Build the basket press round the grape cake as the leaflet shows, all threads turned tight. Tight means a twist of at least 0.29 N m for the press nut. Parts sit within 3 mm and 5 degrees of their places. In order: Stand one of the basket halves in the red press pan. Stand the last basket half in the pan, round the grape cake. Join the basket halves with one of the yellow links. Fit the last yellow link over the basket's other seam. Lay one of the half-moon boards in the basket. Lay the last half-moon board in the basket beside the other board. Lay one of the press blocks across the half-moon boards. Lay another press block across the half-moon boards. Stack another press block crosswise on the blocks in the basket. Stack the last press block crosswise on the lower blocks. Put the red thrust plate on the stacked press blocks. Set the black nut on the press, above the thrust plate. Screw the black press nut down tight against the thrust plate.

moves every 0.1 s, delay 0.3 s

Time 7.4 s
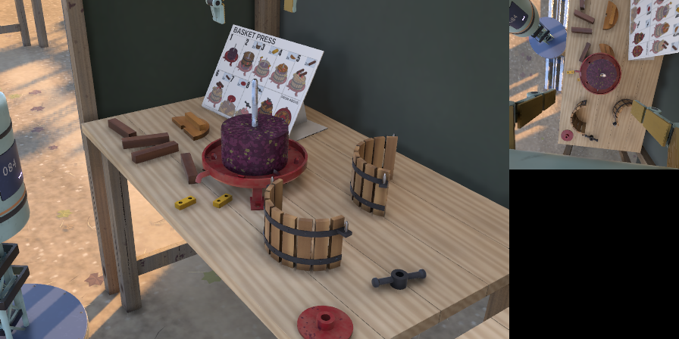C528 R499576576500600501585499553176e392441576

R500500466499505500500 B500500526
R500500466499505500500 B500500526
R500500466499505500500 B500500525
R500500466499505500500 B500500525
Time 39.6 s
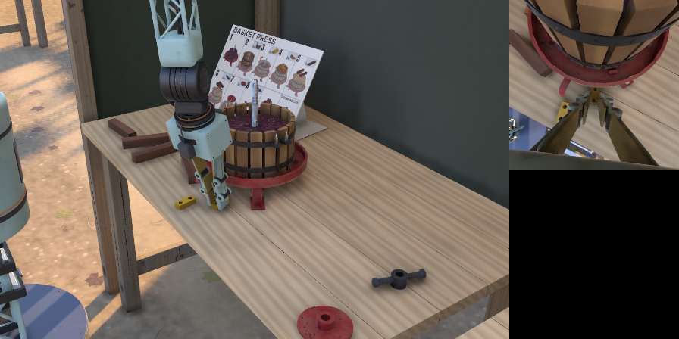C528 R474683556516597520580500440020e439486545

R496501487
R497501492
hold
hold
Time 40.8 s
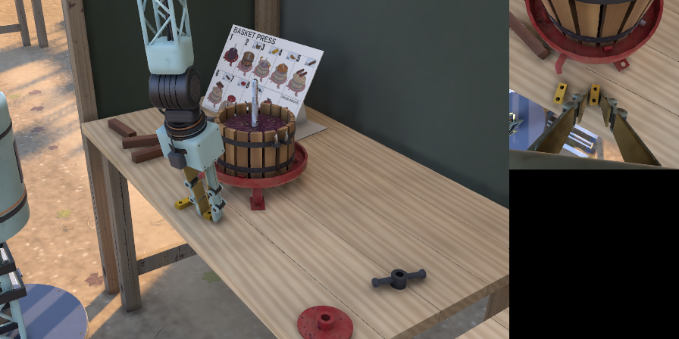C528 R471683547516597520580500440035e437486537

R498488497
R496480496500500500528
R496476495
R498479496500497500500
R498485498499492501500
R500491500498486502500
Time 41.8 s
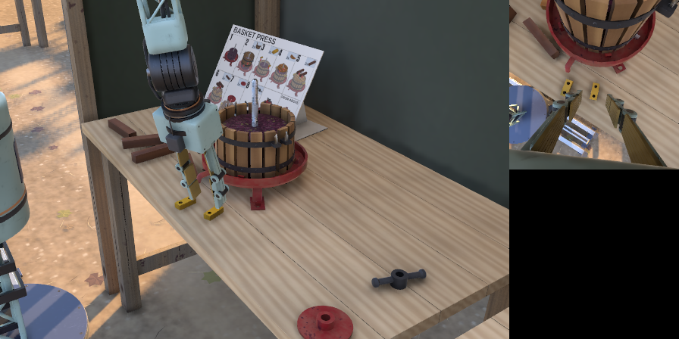C528 R470671545512597521587499451063e429476539

R502492502499480502500
R502492502499481502500
R503492502500481502500
R504494502500481501500
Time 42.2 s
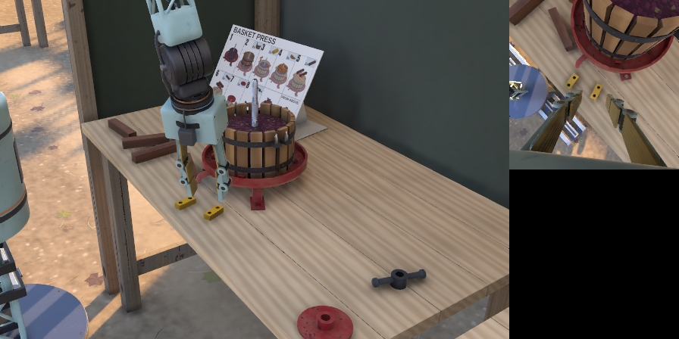C528 R470668545505598521597500477063e428474542

R506496503501481501500
R506498505501481502500
R507501504501480502500
R506504504502480502500
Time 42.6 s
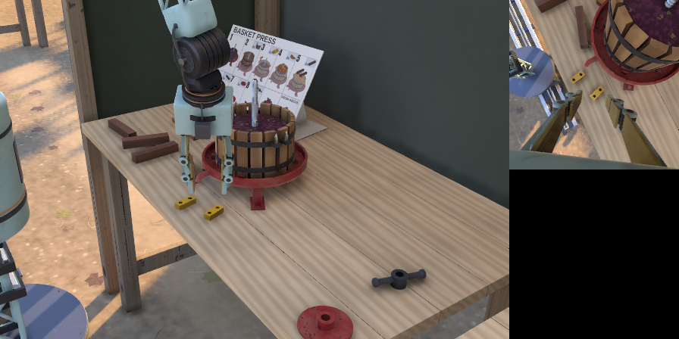C528 R472665546497598521600502505063e429474544

R504507503502481501500
R503508502503481501500
R502509502503481501500
R502509501503481501500
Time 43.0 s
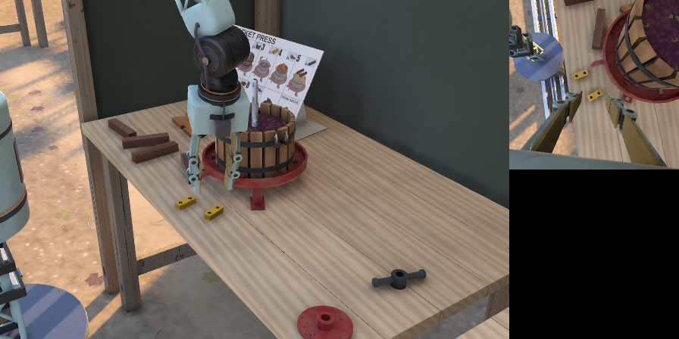C528 R474665547488597521594504533063e434478546

R501509501504482501500
R502508501504482501500
R500508500504483501500
R500508501503486501500
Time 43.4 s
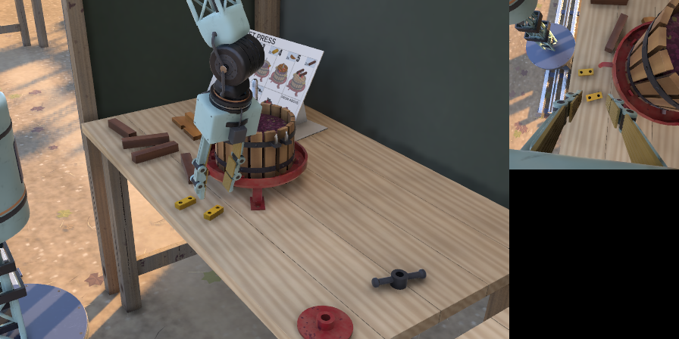C528 R475669548481596521581504558063e439484546

R500506500503489501500
R500506500502492500500
R500506500501495500500
hold
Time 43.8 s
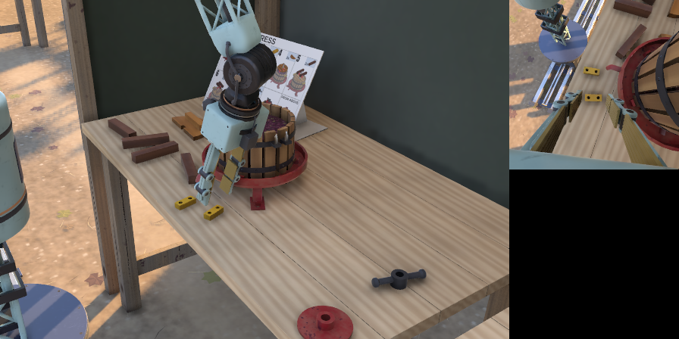C528 R475672548475594521566501575063e442489546

hold
R500500500
hold
hold
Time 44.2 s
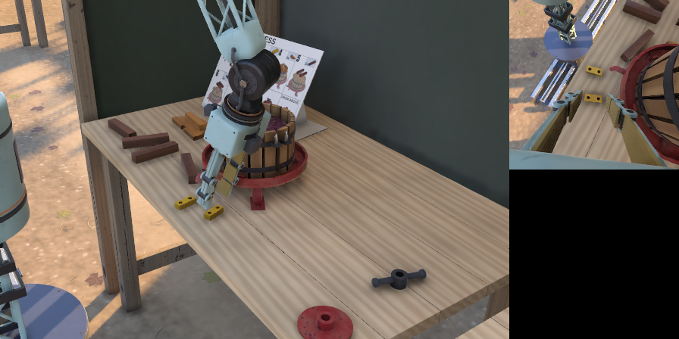C528 R475674548473594521561500579063e444491546

R500505499
R500510499
R500516500500499500500
R499518500
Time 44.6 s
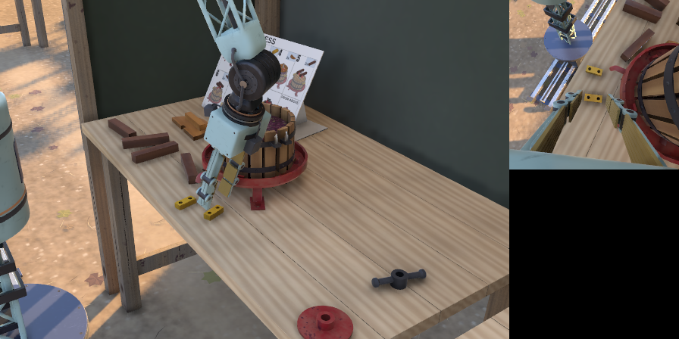C528 R475674548473594521561500579063e444491546

R500517500
R500511500
R500505500
hold
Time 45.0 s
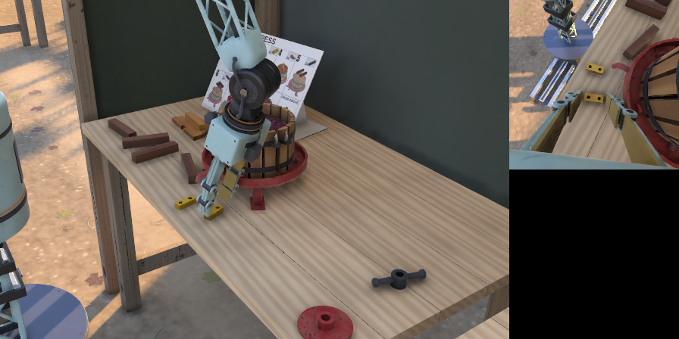C528 R475681548472594521560500580063e447496545

hold
R500500500500500500460
R500500500500500500460
R500500500500500500460
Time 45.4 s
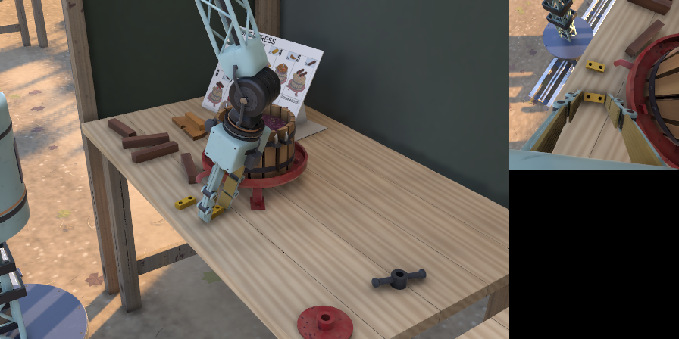C528 R475683548473594520560500580063e448497545

R500500500500500500460
R500500500500500500460
R500500500500500500490
R500499500500500500490
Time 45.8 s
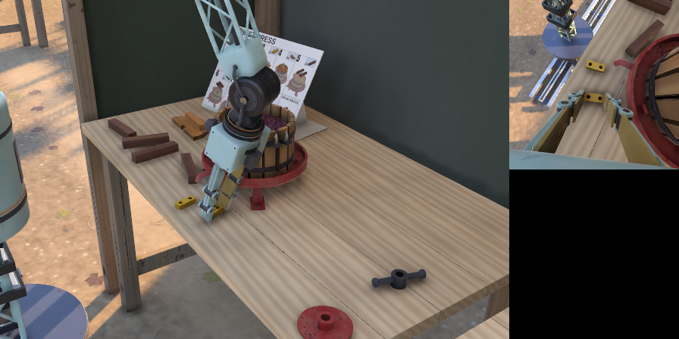C528 R475683548473594521560500580051e448497545

R500492500500500500490
R500482500
R501469500500502500500
R502458501500504500500
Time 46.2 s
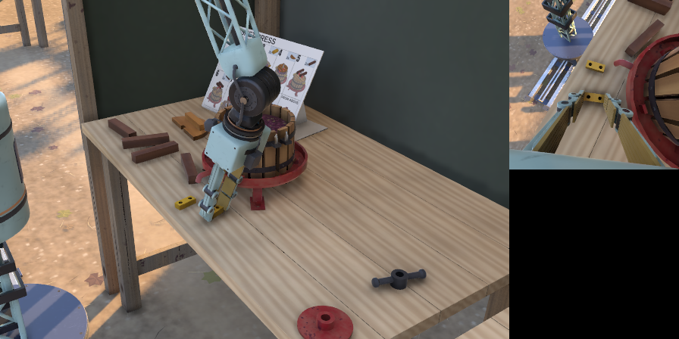C528 R475682548473594521560500580051e448496545

R504450502500505501500
R507448503501506501500
R512448505501507501500
R515449507501507501500
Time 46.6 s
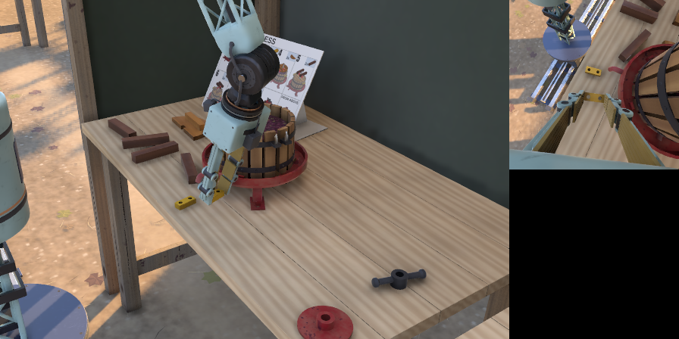C528 R476666549475595521564500577051e439484547

R521451510501507501500
R527456512501507501500
R534462515501507501500
R539468518501507501500
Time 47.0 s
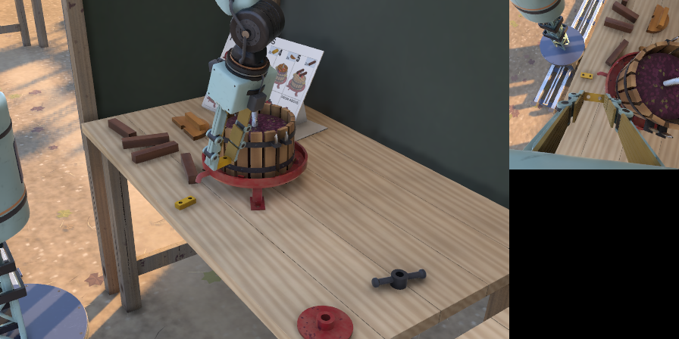C528 R482644551477595523571500570051e430473551

R544475520501507500500
R547482521501508500500
R546491521502507499500
R541498519502506499500
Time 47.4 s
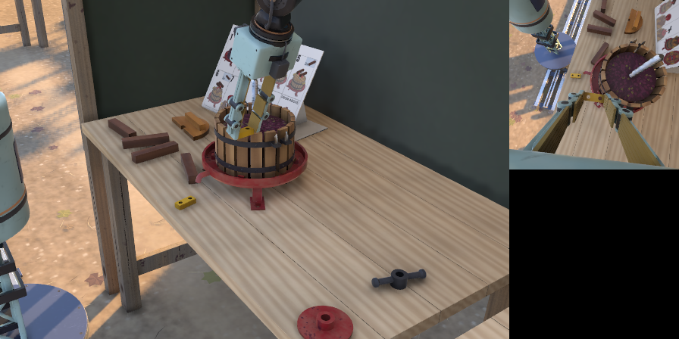C528 R497630558478594525578501563051e430472556

R531506514502505499500
R520513509
R510515504
R504511502
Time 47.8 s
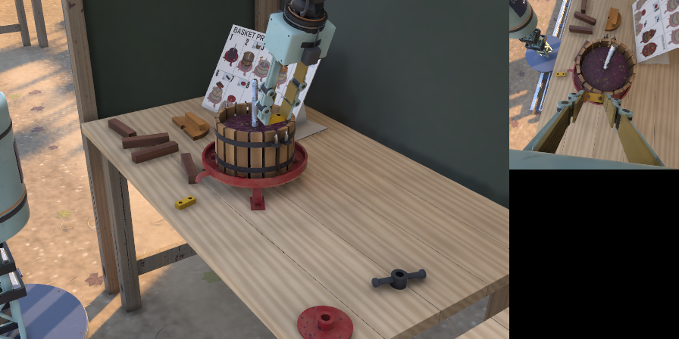C528 R514628565479594528583502556051e437479559

hold
hold
hold
hold
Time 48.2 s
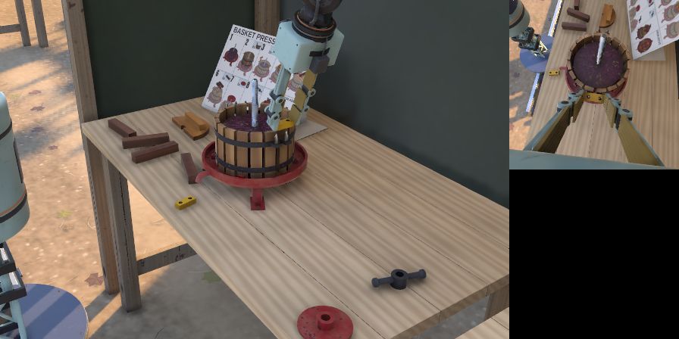C528 R516632566481594529584500555051e440482559

R499506502
R498512503
R499515503
R500512501499501499500
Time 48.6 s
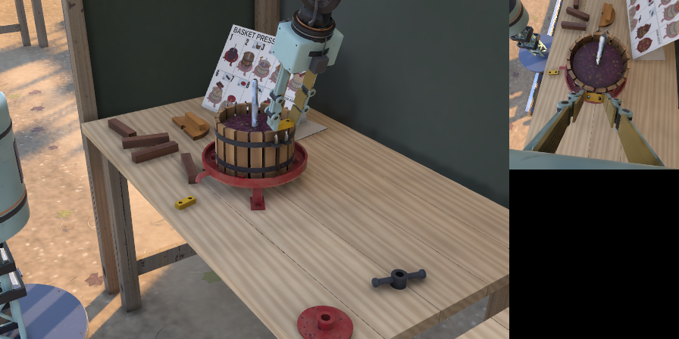C528 R516633566481594529584500555051e440482559

R500512500
R499513500
R500513500
R500510500
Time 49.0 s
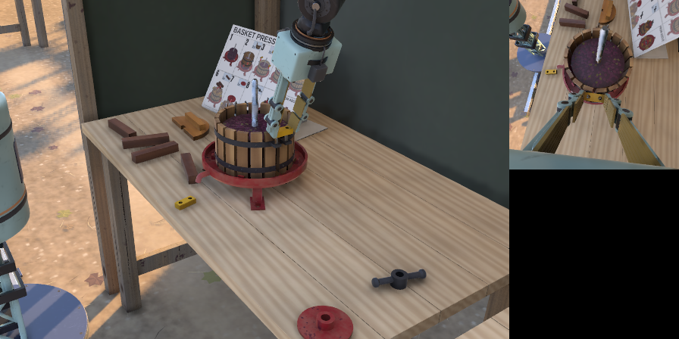C528 R516638567482594528584500554051e442484559

hold
hold
R500502500500499500512
hold
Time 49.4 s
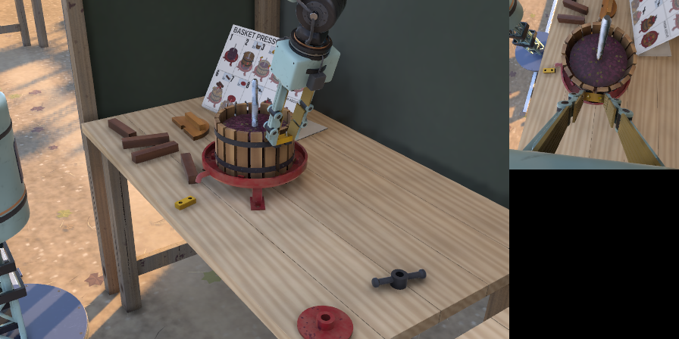C528 R516642567482594528584500554051e443486559

hold
hold
R500497499
R500491500
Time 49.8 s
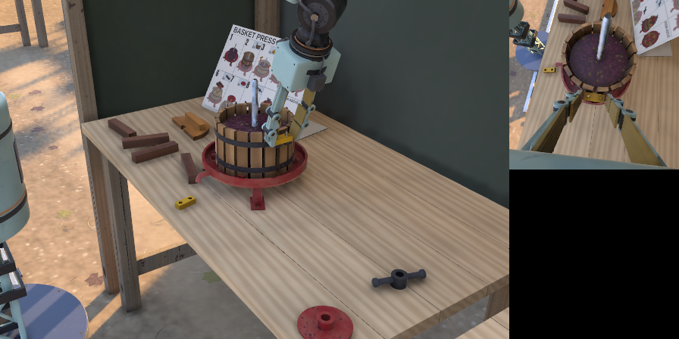C528 R516643567481594528584500555063e443487559

R499483499500500500511
R494477498
R487476495501501500500
R472480491502501501500
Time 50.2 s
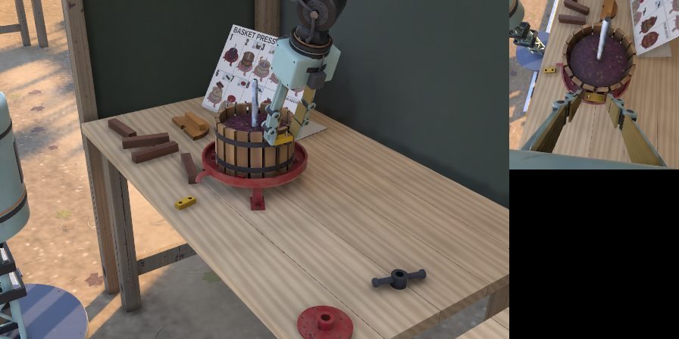C528 R516639567482594528584500555063e442484559

R459486487503502502500
R452495485503502502500
R448501484503502503500
R448506484503501503500
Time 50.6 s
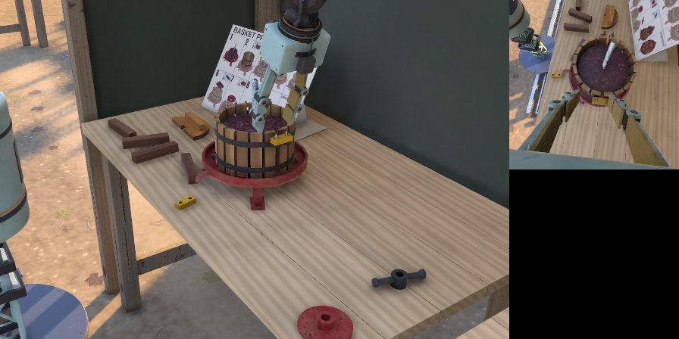C528 R505631564482594530585499553074e433475556

R448510484503501504500
R450516486503501504500
R454524488503501504500
R459532491503501504500
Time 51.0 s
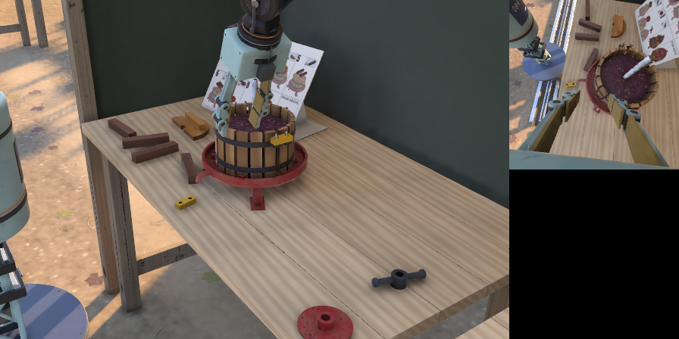C528 R484633557482592535586498551074e424468550

R465539494502502504500
R471545498502502503500
R477548501502501503500
R483548503502501503500
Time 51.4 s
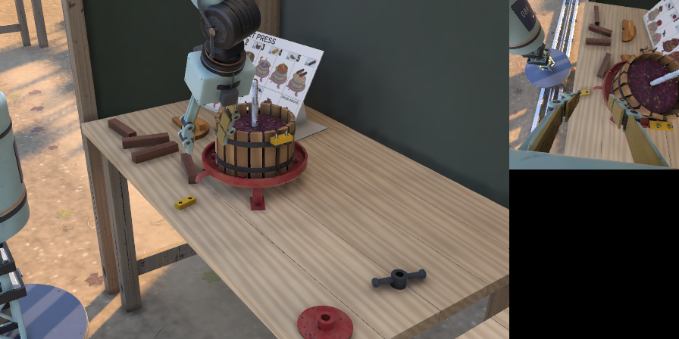C528 R467645554480589540588498548074e424470542

R488545503502501502500
R493536503
R496527503
R498517503499501500500
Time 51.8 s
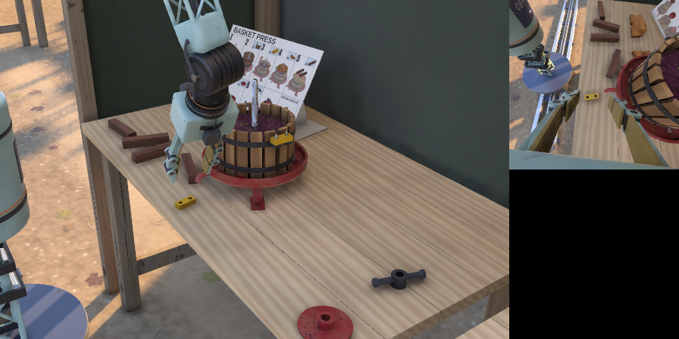C528 R459665555477587545589500546074e434484535

R499510501
R500505500
hold
hold
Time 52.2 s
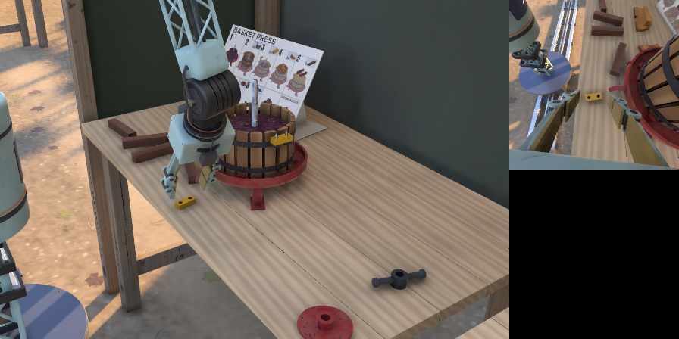C528 R458674556477586545589500545074e439490533

R500499500
hold
hold
R498505503
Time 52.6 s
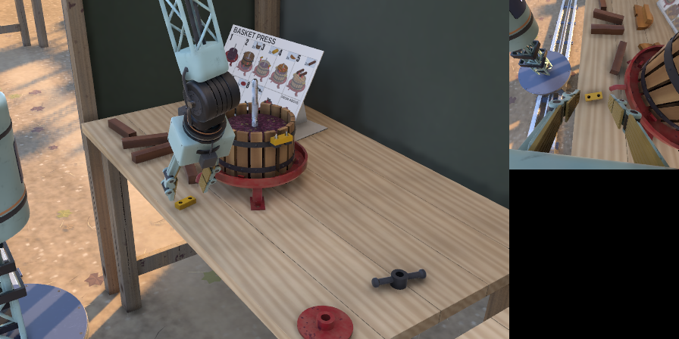C528 R458674556477587545589500545074e439490533

R497510506
R495516508
R495517509
R495516508
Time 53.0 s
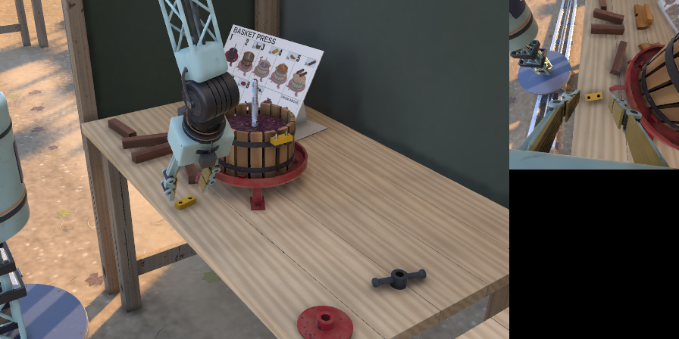C528 R457676557477587544589500546074e440491534

R497511506
R499505503
hold
hold
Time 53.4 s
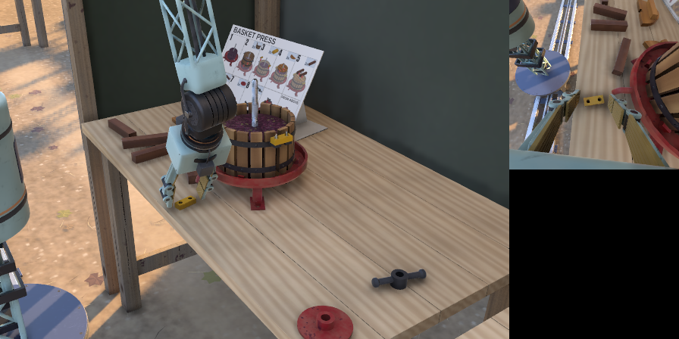C528 R455682560477587545589500546074e443496534

R500500500500500500460
R500500500500500500460
R500500500500500500460
R500500500500500500460
R500500500500500500460
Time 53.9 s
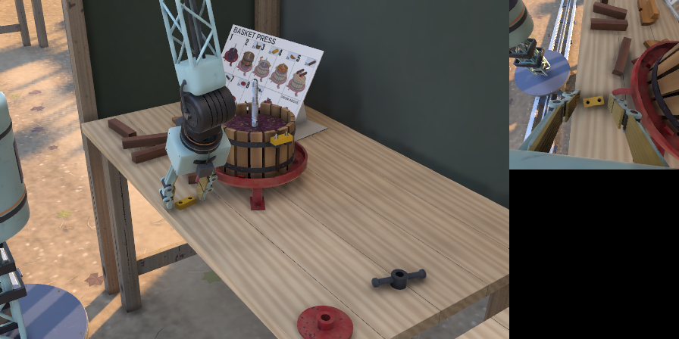C528 R456683560477587545589500545073e444496534

R500500500500500500490
R500500500500500500490
R500500500500500500490
hold
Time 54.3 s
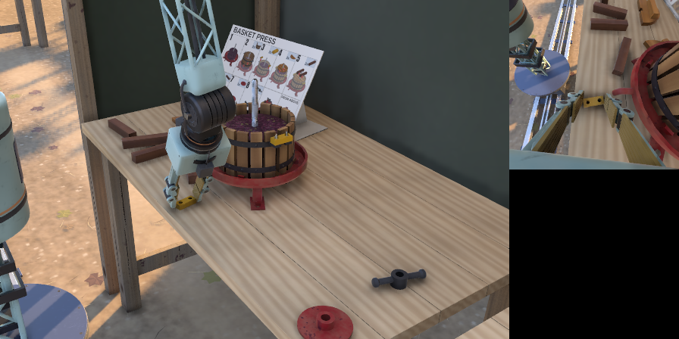C528 R456682560477587545589500545054e444496534

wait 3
R494498495
R489493492
R490482492
R494469496500499500500
R496456499
R497448502500498501500
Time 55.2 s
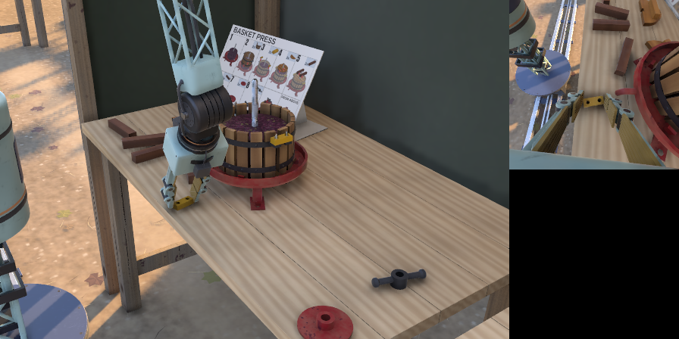C528 R453681558478587545589499545054e440492532

R498445507
R502446513501498502500
R507450520501497502500
R512455527
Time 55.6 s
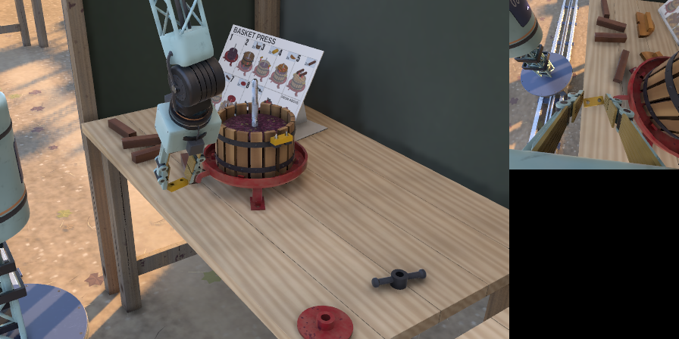C528 R451662558478587543589499546054e428476538

R516462534502498501500
R519466540502498501500
R522473544502498500500
R524479547502498500500
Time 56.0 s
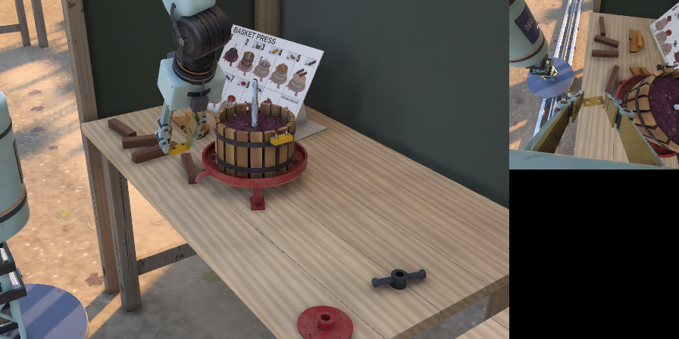C528 R455642567476588542587500549054e420464550

R526484549502499500500
R527487551502499500500
R527490551502499500500
R527493551502499499500
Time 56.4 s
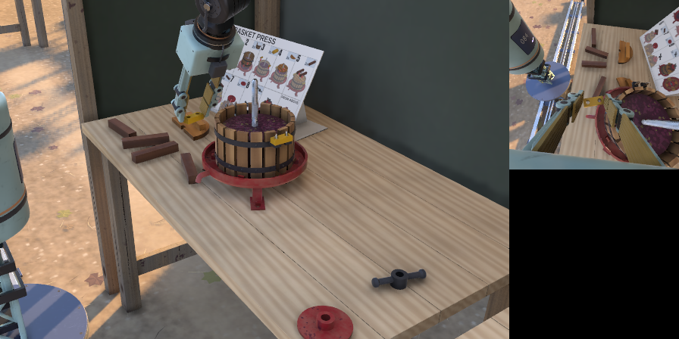C528 R464631585474587541585501552054e419461564

R526496549503499499500
R524501545
R519508535
R513512524
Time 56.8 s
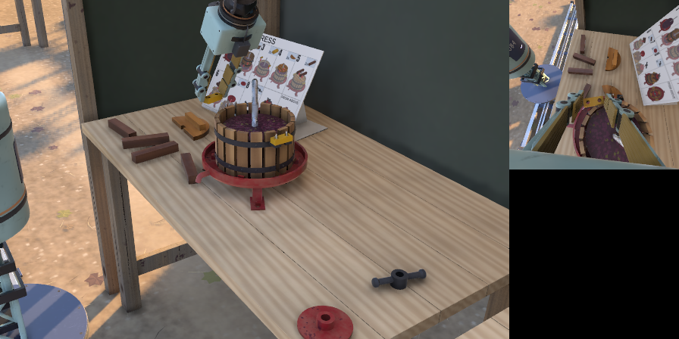C528 R475627605472587540584502554054e423463577

R507513513502501499500
R503510506
R501506502
hold
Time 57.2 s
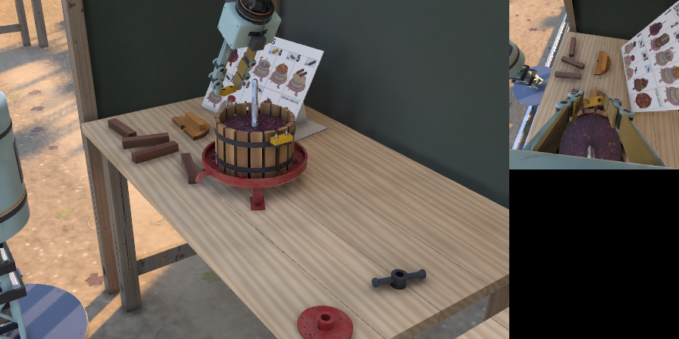C528 R482630618472587541584501555054e428468582

hold
hold
R499502508500499500500
R498504519
